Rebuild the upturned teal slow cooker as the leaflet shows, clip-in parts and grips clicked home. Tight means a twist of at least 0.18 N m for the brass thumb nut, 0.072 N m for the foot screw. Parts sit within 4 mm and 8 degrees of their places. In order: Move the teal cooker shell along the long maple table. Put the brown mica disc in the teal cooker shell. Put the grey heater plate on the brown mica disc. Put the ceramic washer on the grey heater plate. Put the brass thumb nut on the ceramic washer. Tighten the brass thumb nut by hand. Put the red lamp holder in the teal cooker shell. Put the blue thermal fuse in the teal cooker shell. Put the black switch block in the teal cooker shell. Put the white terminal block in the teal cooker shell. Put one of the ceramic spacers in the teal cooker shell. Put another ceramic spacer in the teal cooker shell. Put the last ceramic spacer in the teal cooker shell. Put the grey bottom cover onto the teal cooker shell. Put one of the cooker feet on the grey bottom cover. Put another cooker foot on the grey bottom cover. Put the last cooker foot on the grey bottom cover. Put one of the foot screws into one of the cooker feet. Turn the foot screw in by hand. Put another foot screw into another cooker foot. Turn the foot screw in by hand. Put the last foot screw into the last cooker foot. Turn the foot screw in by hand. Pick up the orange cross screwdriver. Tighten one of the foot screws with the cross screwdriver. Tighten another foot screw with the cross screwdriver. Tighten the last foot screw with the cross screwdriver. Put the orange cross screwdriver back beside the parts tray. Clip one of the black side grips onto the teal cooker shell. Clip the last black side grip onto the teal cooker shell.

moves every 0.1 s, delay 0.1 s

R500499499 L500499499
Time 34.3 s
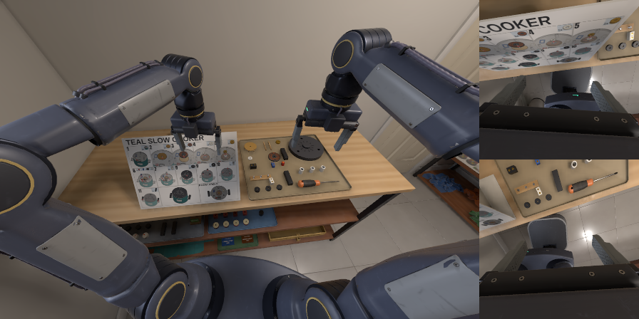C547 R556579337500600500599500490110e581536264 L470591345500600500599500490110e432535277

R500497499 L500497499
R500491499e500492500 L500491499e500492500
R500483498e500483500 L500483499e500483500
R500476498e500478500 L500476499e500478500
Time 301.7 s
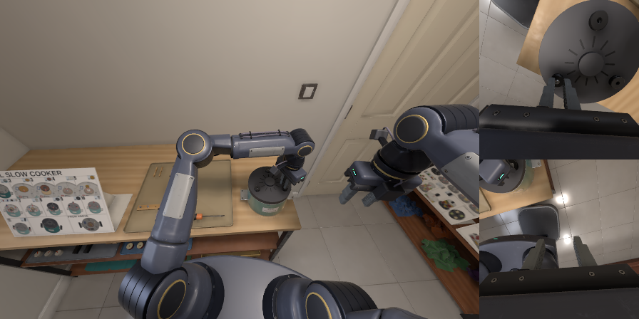C547 R576595302500600500599500490048e582539224 L547639345500600500449500586014e469578333

L466498498500463500500e469487497
L466500498500462500500e469486494
L466501498500462500500e470485491
L465501498500461500500e470485489
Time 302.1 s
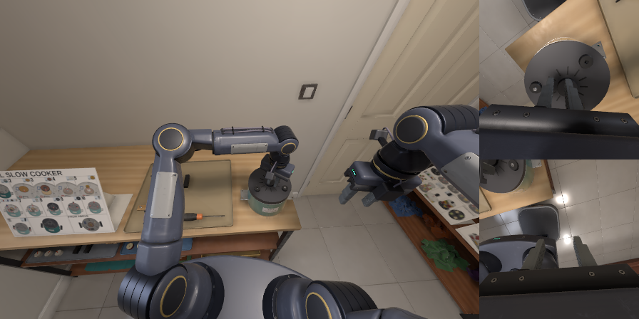C547 R576595302500600500599500490048e582539224 L533637344500600500413500549022e457571331

L465501498500461500500e472484488
L466501498500461500500e473484486
L465501498500461500500
L465501498500462500500
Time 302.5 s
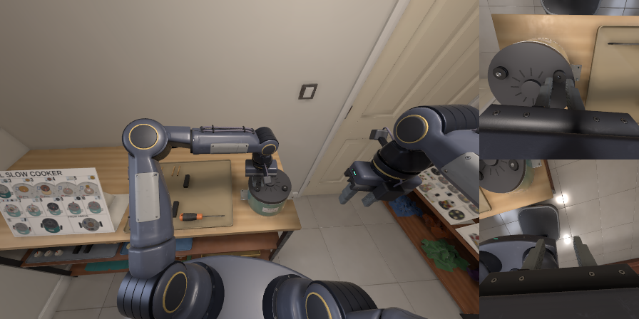C547 R576595302500600500599500490048e582539224 L519638344500600500400500493022e444564326

L466501498500462500500
L466502498499461500500
L465503498499461500500
L466503498500462500500
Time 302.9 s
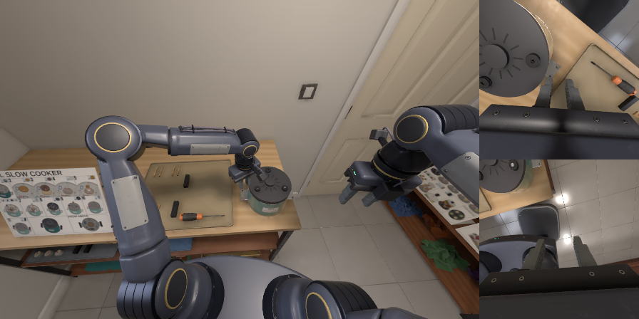C547 R576595302500600500599500490048e582539224 L504639343500600500420500440022e434557317

L467503498500461501500
L467504498500461501500e486489479
L467505498500462500500e486491480
L465505498500461500500
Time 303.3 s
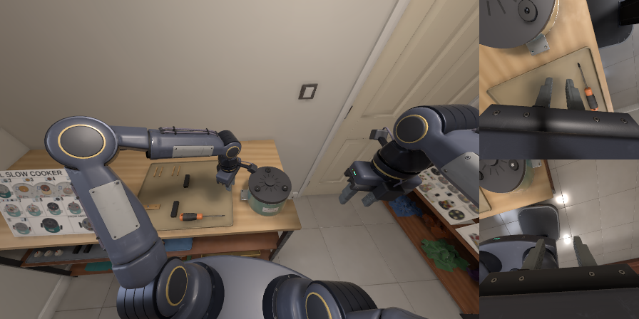C547 R576595302500600500599500490048e582539224 L491641343500600500465500406022e428551307

L467505498500462500500
L466506498500461500500
L467506498500462500500
L467507498500462500500
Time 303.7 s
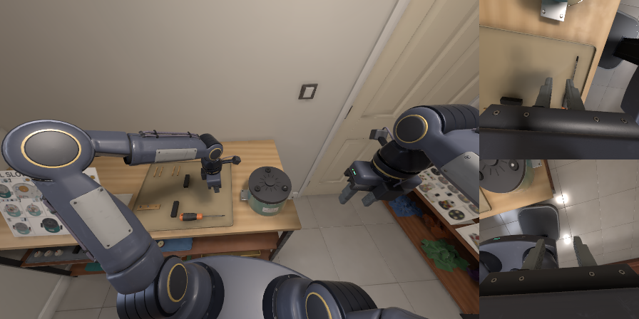C547 R576595303500600500599500490048e582539224 L476643342500600500522500402022e424547298

L467507498500462500500
L466507498500461500500
L468507498500462500500
L467507498500462500500
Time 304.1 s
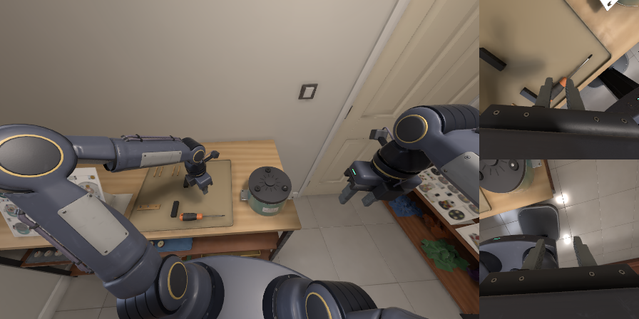C547 R576595303500600500599500490048e582539224 L462647342500600500571500430022e422544291

L467507498500462500500
L467507498500462501500
L467507498500462501500
L467507498500462500500
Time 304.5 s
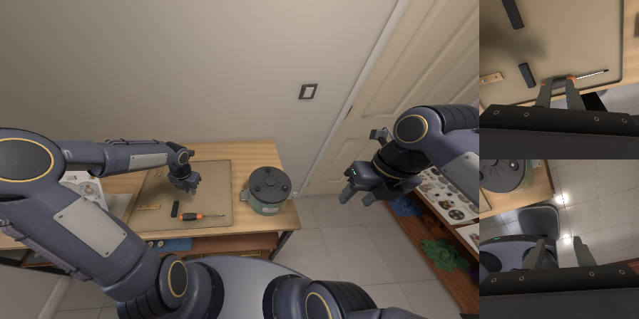C547 R576595303500600500599500490048e583539224 L448650341500600500598500479022e421542286

L467507498500461500500
L467507498500461500500
L468507498500462500500e494502497
L466507498500461500500
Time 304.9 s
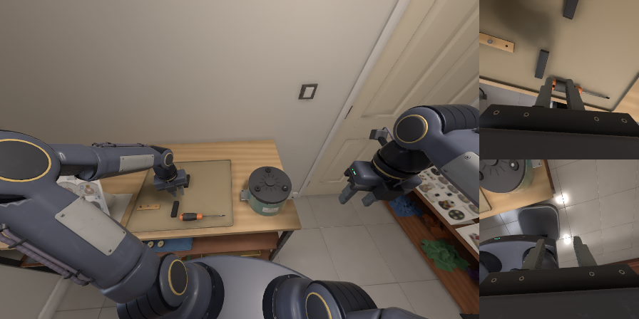C547 R576595303500600500599500490048e583539224 L434653341500600500594500535022e420542284

L467507498500462500500
L468507499500463501500
L468507498500462501500
L467507498501462500500
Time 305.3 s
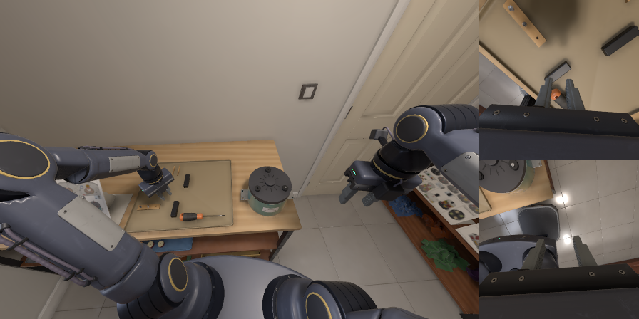C547 R576595303500600500599500490048e583539224 L420656340500600500560500580022e418543284

L467507498501462500500
L467507498500461500500
L468509498500462500500
L468512498500462501500
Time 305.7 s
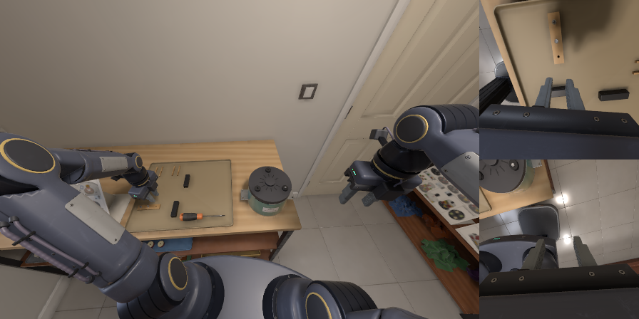C547 R576595303500600500599500490048e583539224 L406660340500600500506500600022e417545286

L472518498500467501500
L480525499500477500500
L488527499500486500500
L495521499
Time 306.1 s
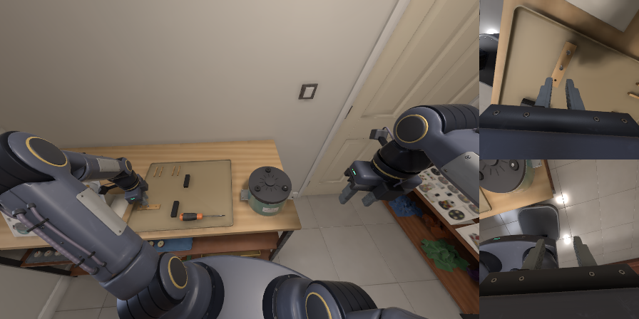C547 R576595303500600500599500490048e583539224 L394668339500600500461500592022e413549293

L499512499501498501500
Le496503501
L501500499500500500500
hold
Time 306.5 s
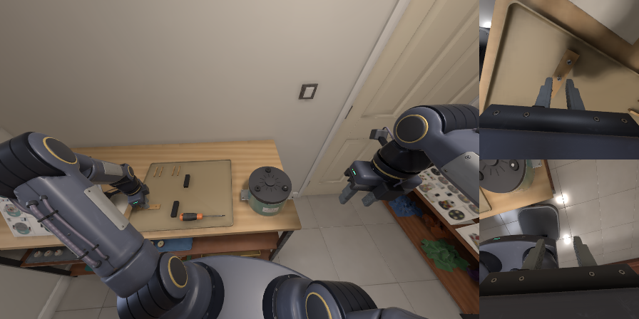C547 R576595303500600500599500490048e583539224 L393674339500600500455500589022e411553296

hold
L498503499
L497507498
L497509498
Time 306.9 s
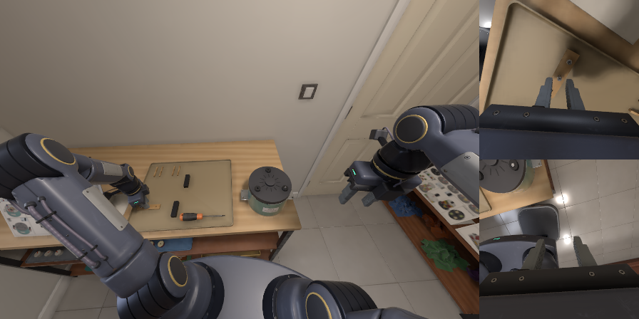C547 R576595303500600500599500490048e583539224 L393675339500600500455500589022e411553296

L499509499
hold
hold
L500499499
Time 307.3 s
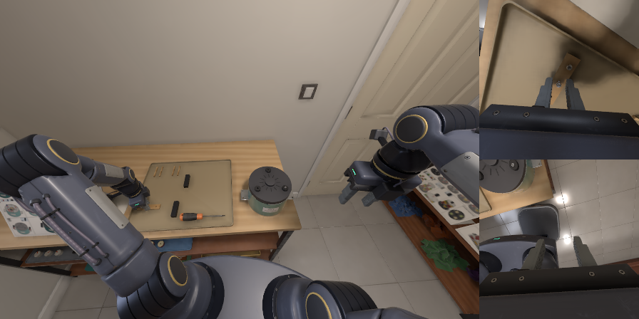C547 R576595303500600500599500490048e583539224 L392678339500600500455500589022e410555298

L501500499500501500478
hold
hold
L500499499
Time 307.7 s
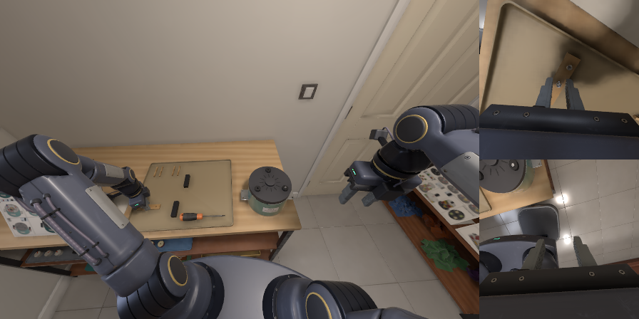C547 R576595303500600500599500490048e583539224 L392679339500600500456500590013e409555298

hold
hold
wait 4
L502499499
hold
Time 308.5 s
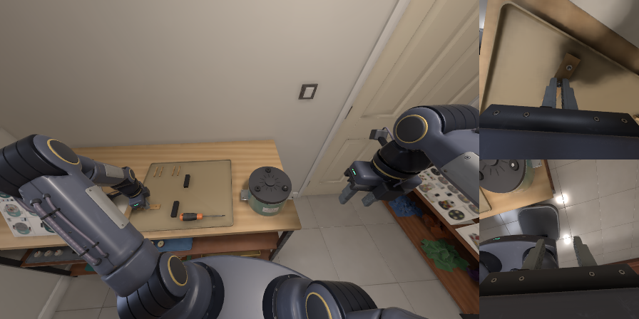C547 R576595303500600500599500490048e583539224 L392679339500600500456500590008e409555298

hold
hold
L501493499
L502484500
L506471501
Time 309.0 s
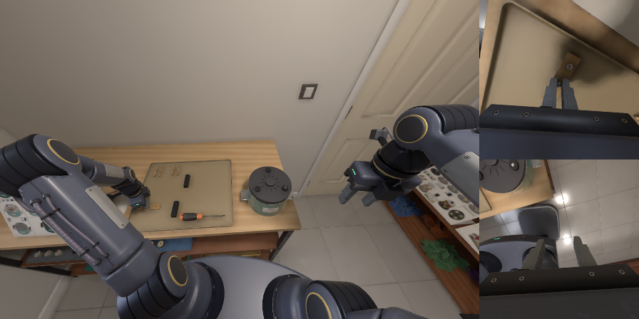C547 R576595303500600500599500490048e583539224 L392678339500600500456500590008e410555298

L512462501
L523460503500501500500
L534463506
L543472508500502500500
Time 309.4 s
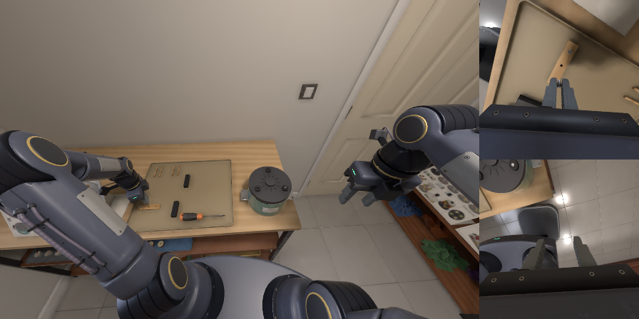C547 R576595303500600500599500490048e583539225 L398664340500600500456500590008e416547290

L549479510500502500500
L552483510500503500500
L551484510
L551485509500502499500
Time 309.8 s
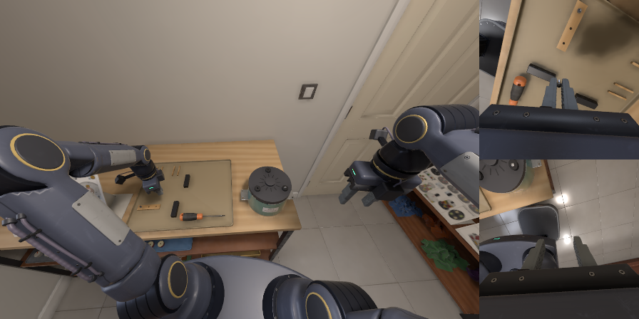C547 R576595303500600500599500490048e583539224 L417654345499600500459500591008e422542287

L552485510500503499500e508499504
L552485510
L551484510500502500500
L551484510500502500500
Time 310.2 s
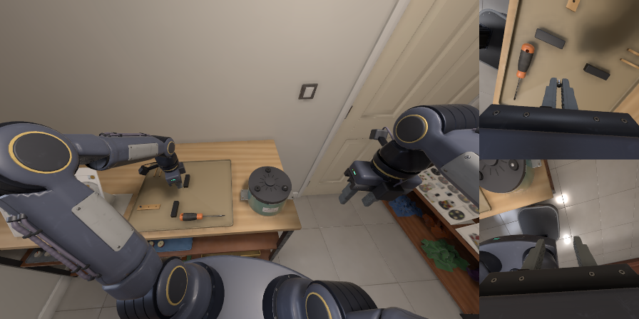C547 R576595303500600500599500490048e583539224 L439647349500600500462500593008e427541288

L551485510500503500500
L552485510500503499500
L550485510500502499500
L551485510500502500500
